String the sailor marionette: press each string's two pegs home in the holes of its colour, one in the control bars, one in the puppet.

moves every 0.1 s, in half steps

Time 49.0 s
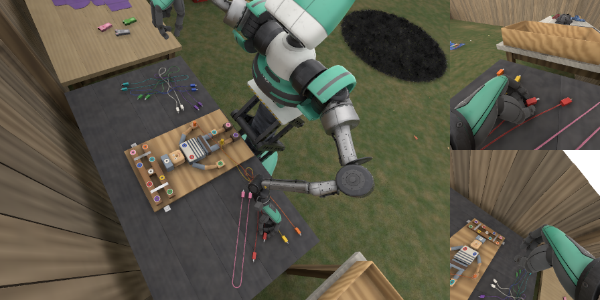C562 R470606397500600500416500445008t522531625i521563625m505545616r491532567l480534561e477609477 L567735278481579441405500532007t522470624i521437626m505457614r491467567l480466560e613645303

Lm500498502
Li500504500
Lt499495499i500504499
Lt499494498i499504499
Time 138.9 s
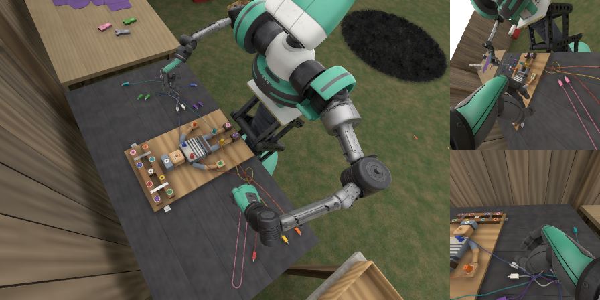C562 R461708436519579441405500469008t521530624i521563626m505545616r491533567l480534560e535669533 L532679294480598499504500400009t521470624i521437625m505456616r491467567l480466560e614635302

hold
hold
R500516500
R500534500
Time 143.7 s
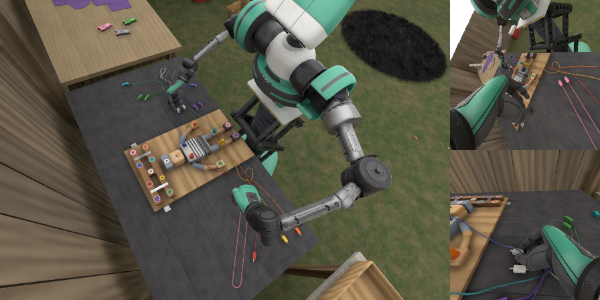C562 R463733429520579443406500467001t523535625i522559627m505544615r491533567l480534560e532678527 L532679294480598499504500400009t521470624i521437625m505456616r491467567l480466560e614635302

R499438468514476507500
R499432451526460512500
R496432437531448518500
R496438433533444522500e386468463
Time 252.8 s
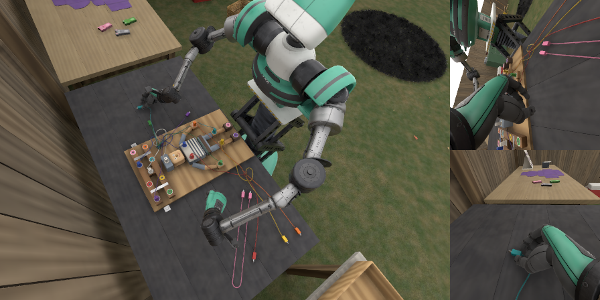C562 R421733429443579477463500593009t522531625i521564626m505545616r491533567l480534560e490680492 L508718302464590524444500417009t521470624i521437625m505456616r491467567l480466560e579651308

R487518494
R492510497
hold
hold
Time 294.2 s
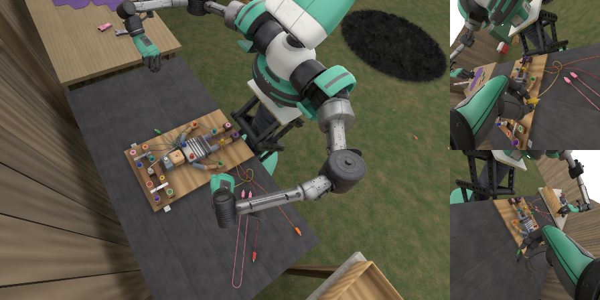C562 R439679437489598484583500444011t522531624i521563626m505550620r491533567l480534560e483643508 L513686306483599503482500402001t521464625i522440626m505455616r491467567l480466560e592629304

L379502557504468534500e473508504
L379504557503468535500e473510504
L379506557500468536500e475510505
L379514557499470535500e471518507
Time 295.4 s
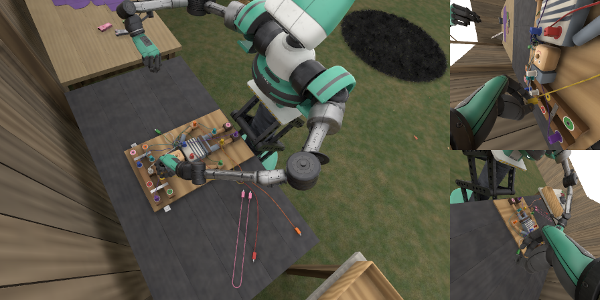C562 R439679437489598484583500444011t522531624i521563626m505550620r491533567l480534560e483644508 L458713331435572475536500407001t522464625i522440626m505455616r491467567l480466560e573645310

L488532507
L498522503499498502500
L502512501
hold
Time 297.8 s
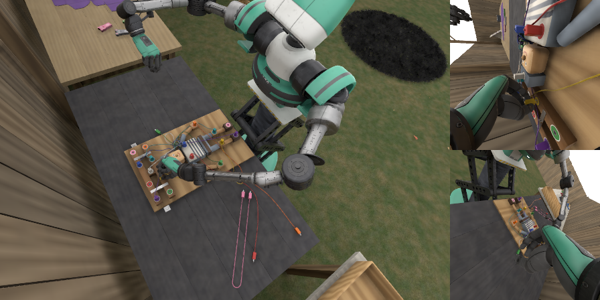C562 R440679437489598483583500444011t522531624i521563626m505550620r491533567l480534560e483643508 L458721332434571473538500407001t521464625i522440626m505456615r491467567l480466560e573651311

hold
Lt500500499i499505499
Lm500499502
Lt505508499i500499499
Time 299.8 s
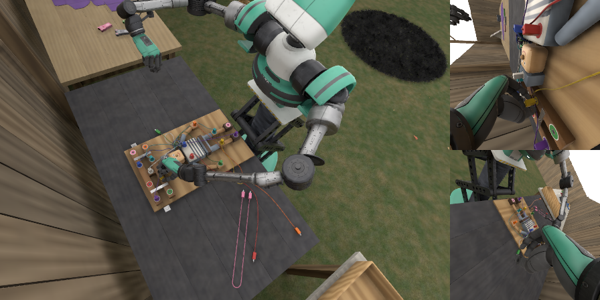C562 R440679437489598483583500444011t522531624i521563626m505550620r491533567l480534560e483643508 L458722331434570473538500407009t523471625i522437627m505456615r491467567l480466560e573652311

L502520501
L502522501
L502524501
L502526501
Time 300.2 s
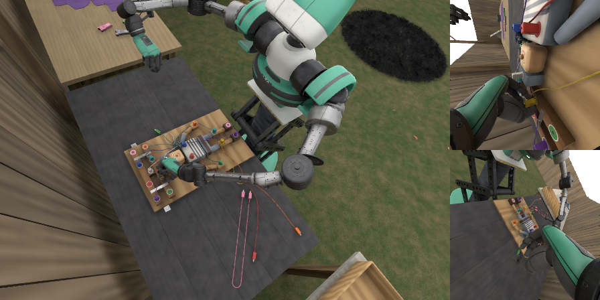C562 R440679437489598483583500444011t522531624i521563626m505550620r491533567l480534560e483643508 L458722332434570473538500407008t523471625i522437627m505458614r491467567l480466560e573653311

L502528501
L502530501
L502532501m499494506
hold
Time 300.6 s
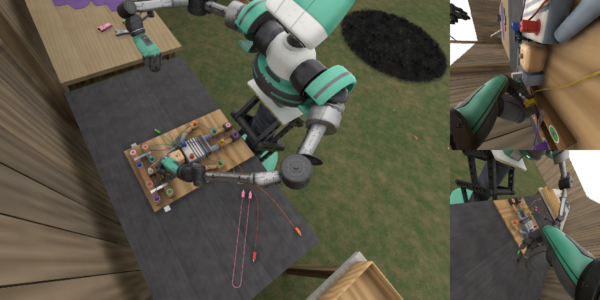C562 R440679437489598483583500444011t522531624i521563626m505550620r491533567l480534560e483643508 L457722332433569473538500407008t523471625i522437627m505459613r491467567l480466560e572654312

L507526500
L514504497e504484493
L518482498e512466486
L512476496e509472489
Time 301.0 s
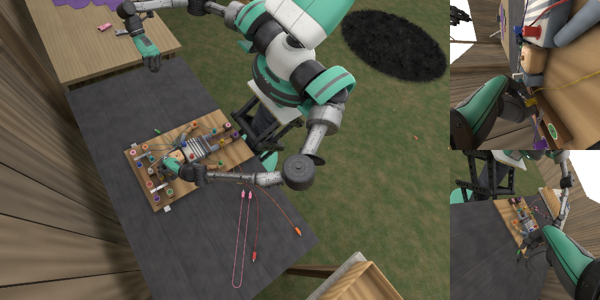C562 R440679437489598484583500444011t522531624i521563626m505550620r491533567l480534560e483644508 L459722331435571473538500407010t523471625i522437627m504454618r491467567l480466560e573651311

Li499501499e505488496
Li499502498
Li499504498
Li499505498
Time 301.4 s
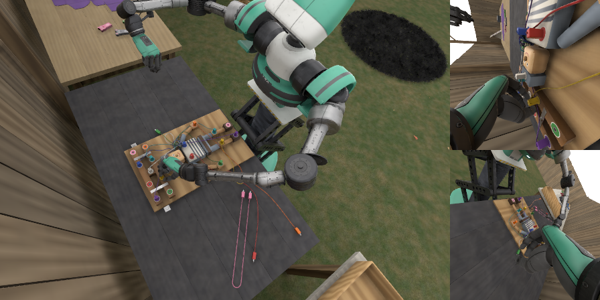C562 R440679437489598483583500444011t522531624i521563626m505550620r491533567l480534560e483643508 L460720331435571473538500407011t523471625i521438625m504452619r491467567l480466560e574649310

L499502502i500504499
L495508504i500504500
L495512504i501503501
L498514503i502500502
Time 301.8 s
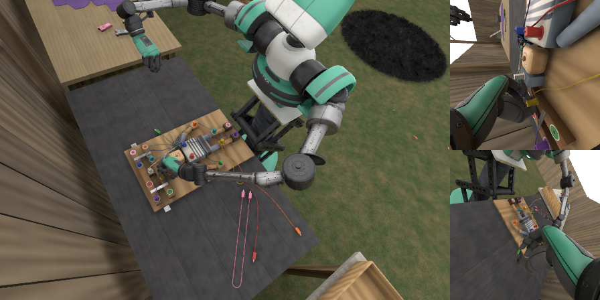C562 R439679437489598483583500444011t522531624i521563626m505550620r491533567l480534560e483643508 L459721332435571473538500407009t523471625i522440626m504452619r491467567l480466560e573650311

L500512500i502497502
L500510500i501495501
L500512500i499498500
L502514501i499500499
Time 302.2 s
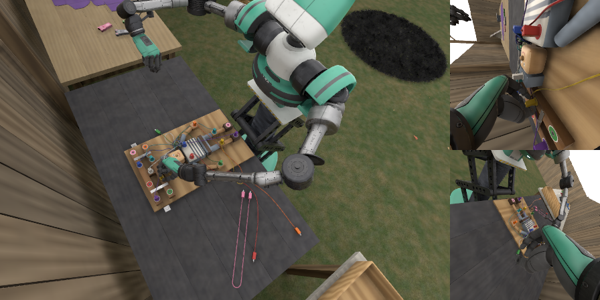C562 R440679437489598483583500444011t522531624i521563626m505550620r491533567l480534560e483643508 L458722332434570473538500407011t523471625i523436627m504454618r491467567l480466560e573652311

L502516501
L502516501
L502518501
L503522499
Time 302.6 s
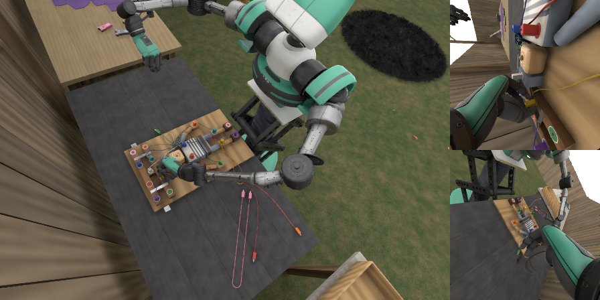C562 R440679437489598483583500444011t522531624i521563626m505550620r491533567l480534560e483643508 L458722332434570473538500407010t523471625i522438626m504455616r491467567l480466560e573652312

L503522499
hold
L507510500m499497504
L513488499
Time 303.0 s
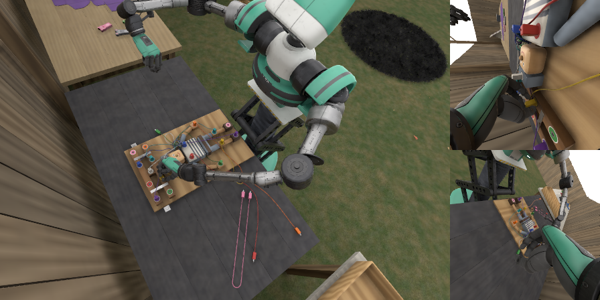C562 R440679437489598483583500444011t522531624i521563626m505550620r491533567l480534560e483643508 L458722332434570473538500407010t523471625i522438626m504455617r491467567l480466560e573653312

L514480497
L507482497
L503492499i499500499
hold
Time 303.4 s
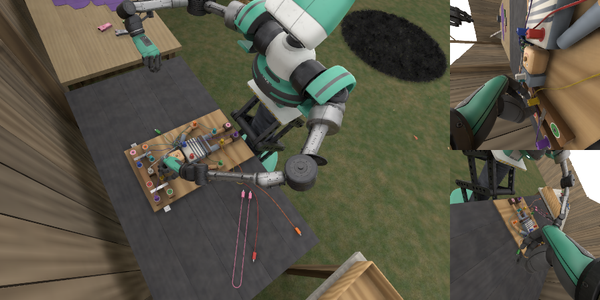C562 R440679437489598484583500444011t522531624i521563626m505550620r491533567l480534560e483643508 L460720332435571473538500407011t523471625i522437626m503452620r491467567l480466560e574650310

hold
L496506502
L493510503t499499500
L493514503
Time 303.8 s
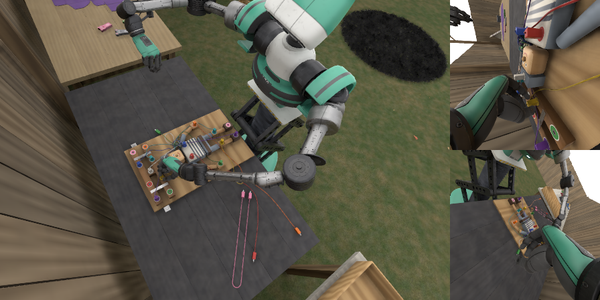C562 R439679436489598484583500444011t522531624i521563626m505550620r491533567l480534560e483643508 L459721332435571474538500407010t523470625i521438625m503452620r491467567l480466560e573651311

L497512501i500499500
L500510500e496504502
L500512500e496502502
L500514500m500499501
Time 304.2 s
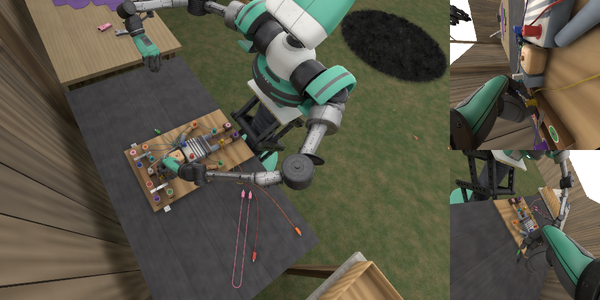C562 R440679437489598483583500444011t522531624i521563626m505550620r491533567l480534560e483643508 L458722332434570473538500407010t522470625i521437625m504453619r491467567l480466560e573652311

L502516501
L503520499
L503522499
hold
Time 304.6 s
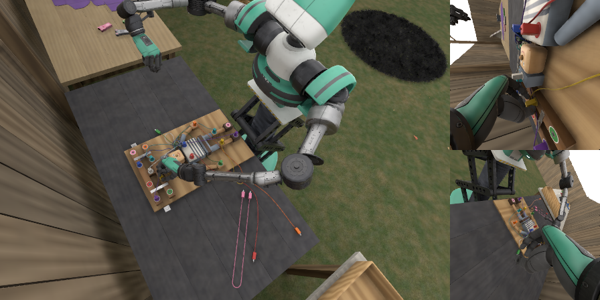C562 R440679437489598483583500444011t522531624i521563626m505550620r491533567l480534560e483643508 L458722332434570473538500407009t522470625i521437625m504454618r491467567l480466560e572652312

L504518501
L510500499
L514482497
L512478496
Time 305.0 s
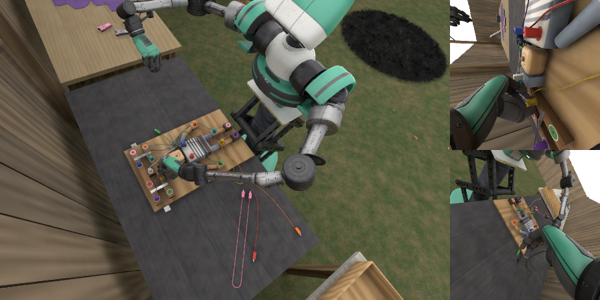C562 R439679437489598484583500444011t522531624i521563626m505550620r491533567l480534560e483644508 L459721332435571473538500407011t522470625i521437625m504452620r491467567l480466560e573651311

hold
hold
hold
hold
hold
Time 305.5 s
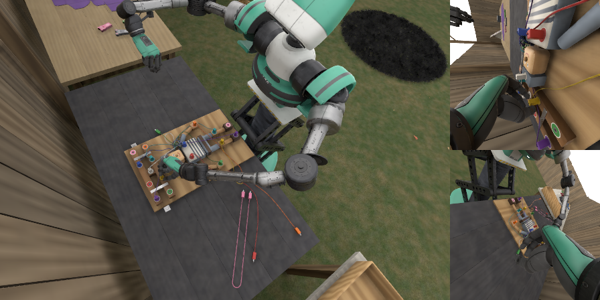C562 R439679437489598483583500444011t522531624i521563626m505550620r491533567l480534560e483643508 L460720332435571473538500407011t522470625i521436625m504452620r491467567l480466560e574649310

Lm501501498
Lm501503497
Lm501503497
Lm500502498
hold
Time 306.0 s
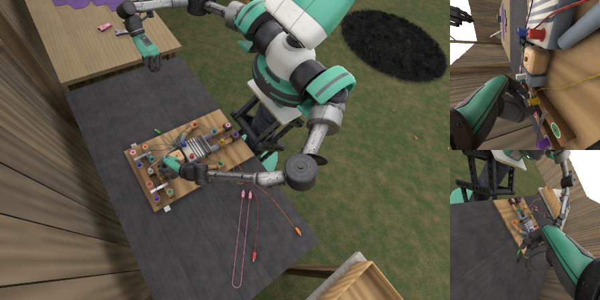C562 R439679437489598484583500444011t522531624i521563626m505550620r491533567l480534560e483643508 L460720332435571473538500407009t522470625i521436625m505455617r491467567l480466560e574649310

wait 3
Lt499499500
hold
hold
L496508502
L493514503
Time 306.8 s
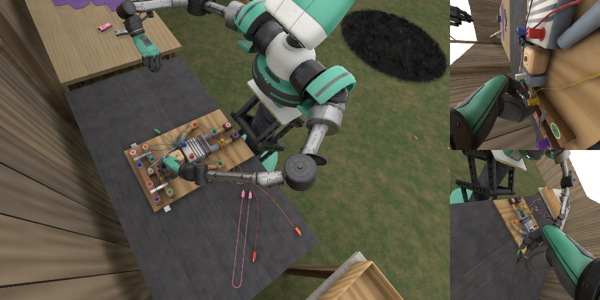C562 R440679437489598484583500444011t522531624i521563626m505550620r491533567l480534560e483643508 L459720332435571474538500407008t521469625i521436625m504455617r491467567l480466560e574650310

L495518504
L498516499
L500512500
L500510500
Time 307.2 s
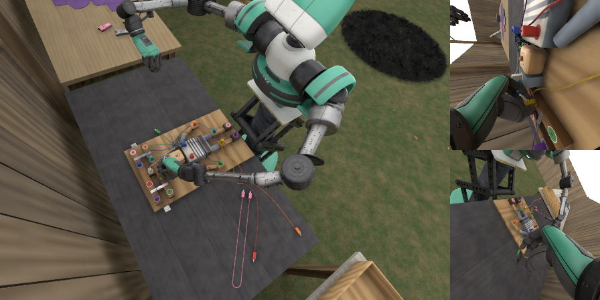C562 R440679437489598483583500444011t522531624i521563626m505550620r491533567l480534560e483643508 L458723332434571473538500407008t521469625i521436625m505456616r491467567l480466560e573652311

L501512498m501500500
L501514498
L503518499m501499502
L501520498m500497504
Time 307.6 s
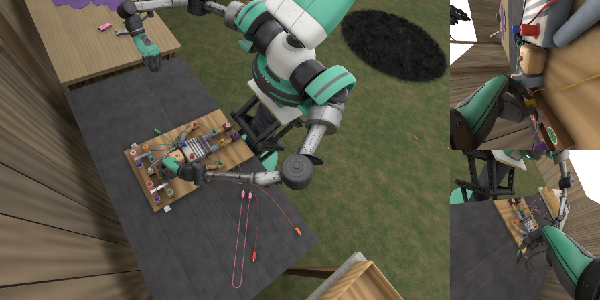C562 R440679437489598483583500444011t522531624i521563626m505550620r491533567l480534560e483643508 L458723332434570473538500407007t521469625i521436625m505458613r491467567l480466560e573653312

Lm499495506
L504514498t500500499m499492508
L509496497t501500498m497490509
L512478496t500500499m496488509e509470489
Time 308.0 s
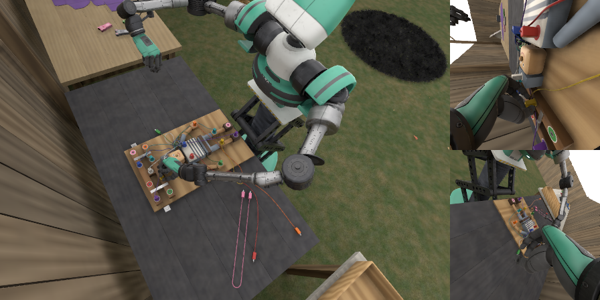C562 R440679437489598483583500444011t522531624i521563626m505550620r491533567l480534560e483643508 L459722332434571473538500407010t522469624i521436625m504453619r491467567l480466560e573653311

L509478497m497488507e508474491
Lt500500501m501500499e502486497
Lm503508494
Lm503509494
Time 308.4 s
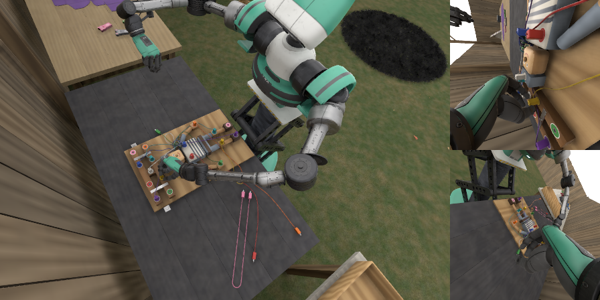C562 R440679437489598483583500444011t522531624i521563626m505550620r491533567l480534560e483643508 L460720332435571473538500407010t522469625i521436626m504452619r491467567l480466560e574649310

Lm501505496
L506492502
L516480505m500501499
L524462511
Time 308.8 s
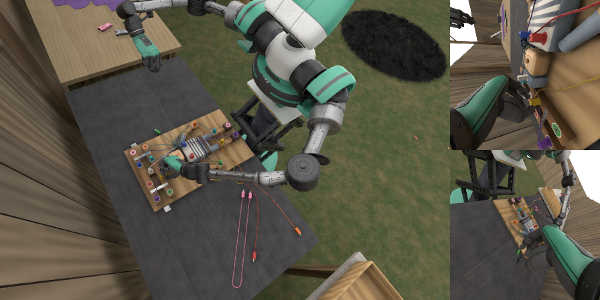C562 R439679436489598484583500444011t522531624i521563626m505550620r491533567l480534560e483643508 L462718332435571473538500407009t522469625i521436626m505455616r491467567l480466560e575647309

L530444513
L527432513
L521432509500500500500e517436492
L513444506e512450496
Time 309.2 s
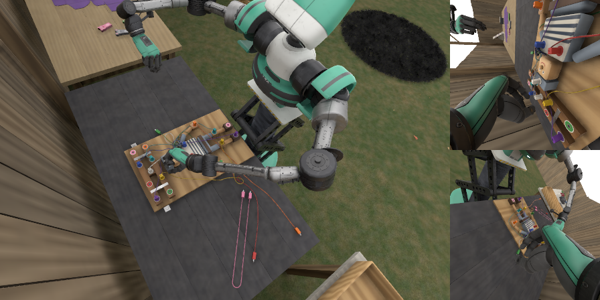C562 R440679437489598483583500444011t522531624i521563626m505550620r491533567l480534560e483643508 L467705334434571473538500407008t522469625i521436626m505455616r491467567l480466560e579635307

L505458503e508466498
L502476501e502478501
hold
L500496500
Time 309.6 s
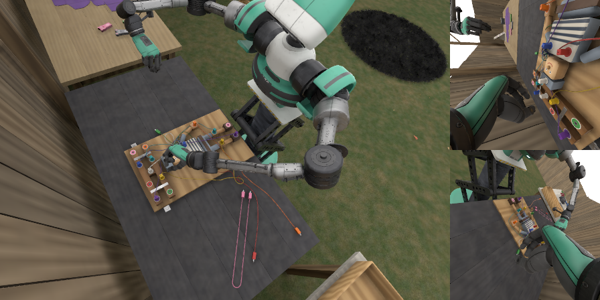C562 R439679437489598483583500444011t522531624i521563626m505550620r491533567l480534560e483643508 L467701335435571473538500407008t522469625i521436626m505455616r491467567l480466560e580630307

hold
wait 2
L501500503
L501500510503502499500
L501502520505502496500e501512498
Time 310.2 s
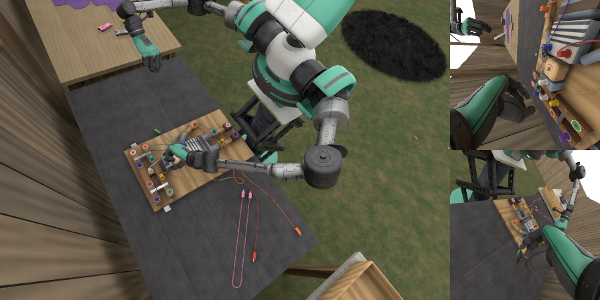C562 R439679437489598484583500444011t522531624i521563626m505550620r491533567l480534560e483643508 L467701336435571475537501407008t522469625i521436626m505455616r491467567l480466560e580630307

L501504532507502493500e494514501
L503506543511504491500e492518502
L502504552512504489500e488522504
L506508557514502485500e492530502
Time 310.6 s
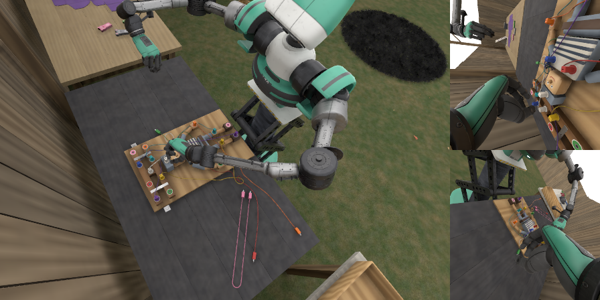C562 R439679437489598484583500444011t522531624i521563626m505550620r491533567l480534560e483643508 L468702345440577481535505407008t522469625i521436626m505455616r491467567l480466560e578634307

L505502561514500486500e488532504
L507506562515498481500e487536506
L506502559515494481500e486540507
L507500555516490479500e487546508
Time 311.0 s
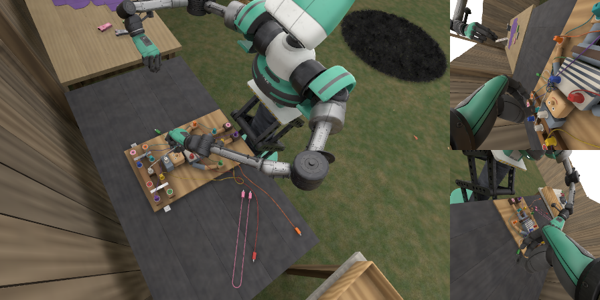C562 R439679437489598484583500444011t522531624i521563626m505550620r491533567l480534560e483643508 L470703357450586488538510408008t522469625i521436626m505455616r491467567l480466560e576640308

L506498549516484479500e489550509
L501494539514476478500e490554512
L497490527513468480500e493556514
L494486513515458481500e496560517
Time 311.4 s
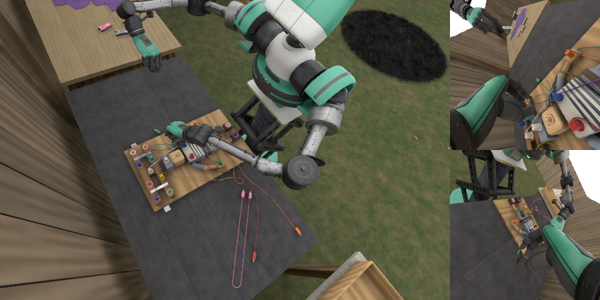C562 R439679437489598484583500444011t522531624i521563626m505550620r491533567l480534560e483644508 L470702364465593490555512417008t522469625i521436625m505455616r491467567l480466560e574651311

L488482500517448485500e498560518
L486482481519438486500e501564520
L485478461521428490500e505566522
L485476440524418492500e510566525
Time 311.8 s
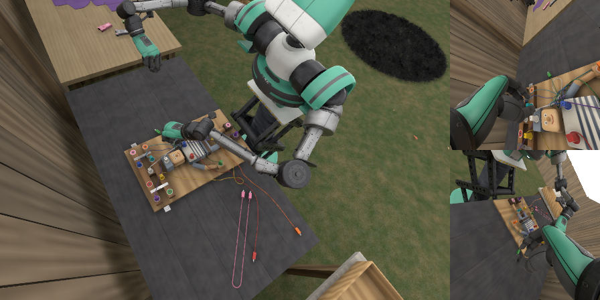C562 R439679437489598484583500444011t522531624i521563626m505550620r491533567l480534560e483643508 L467698360478597491586515451008t522469625i521436625m505455616r491467567l480466560e574663314

L488478423528410497500e515566529
L494480403531400501500e518564531
L507486385533392505500e522564531
L520492367535386509500e525562531
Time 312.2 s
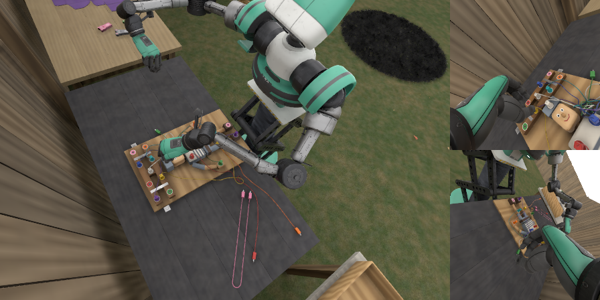C562 R439679437489598483583500444011t522531624i521563626m505550620r491533567l480534560e483643508 L467694340481598500596519521008t522469625i521436625m505455616r491467567l480466560e577676320

L540498356536382511500e528560533
L560506348535378516500e532556535
L581514345531376518500e533554536
L601522346525376521500e535550538
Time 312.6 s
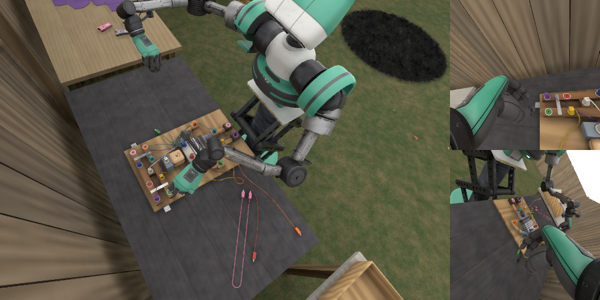C562 R439679437489598483583500444011t522531624i521563626m505550620r491533567l480534560e483643508 L479695309467594503545513588008t522469625i521436626m505455616r491467567l480466560e584688327

L620528354519378522500e535544538
L634530366515380522500e536538536
L647532382508384520500e535534535
L654532400502392518500e534532532
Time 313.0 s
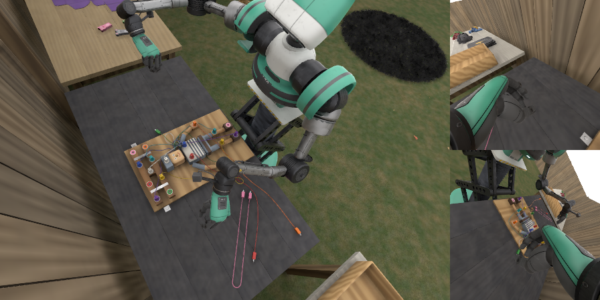C562 R439679437489598483583500444011t522531624i521563626m505550620r491533567l480534560e483643508 L506701282458589482466503594008t522469625i521436625m505455616r491467567l480466560e591696334

L657530419496400517500e533528529
L650524436491408513500e530522527
L641520454489416509500
L627516467488426507500
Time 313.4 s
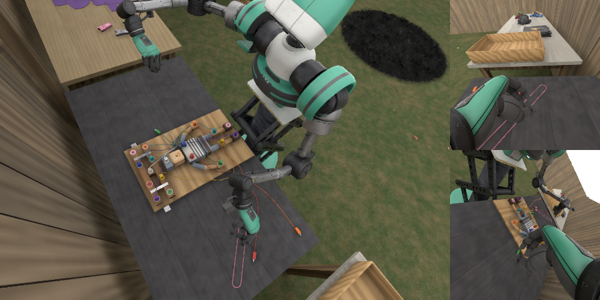C562 R439679437489598483583500444011t522531624i521563626m505550620r491533567l480534560e483643508 L536706268469584455417500556008t522469625i521436625m505455616r491467567l480466560e598701340

L610512479488438504500
L588506486488452504500
L567504494491464503500
L544502495494476501500
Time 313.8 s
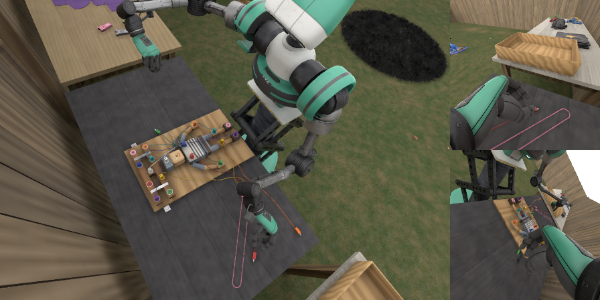C562 R439679437489598484583500444011t522531624i521563626m505550620r491533567l480534560e483643508 L554708265483579441404499527008t522469625i521436625m505455616r491467567l480466560e602703344

L523500498496486499500
hold
hold
hold
hold
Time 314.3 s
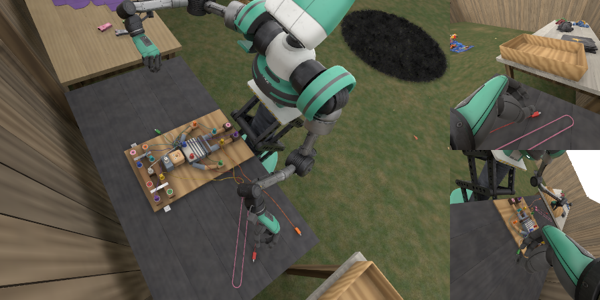C562 R439679437489598484583500444011t522531624i521563626m505550620r491533567l480534560e483643508 L555708265485578440403500524008t522469625i521436625m505455616r491467567l480466560e602703344

L500516500e493506517
L500534500e485514533
L501556503e486518543
L501566503e496514536
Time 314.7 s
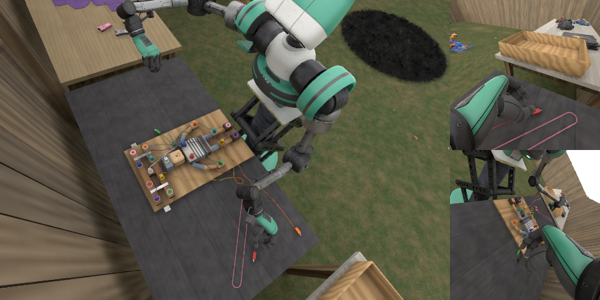C562 R439679437489598484583500444011t522531624i521563626m505550620r491533567l480534560e483643508 L555715265485579440403500524008t522469625i521436625m505455616r491467567l480466560e600705349

L502568501
L503560499500500500500
L502546501
L502530501
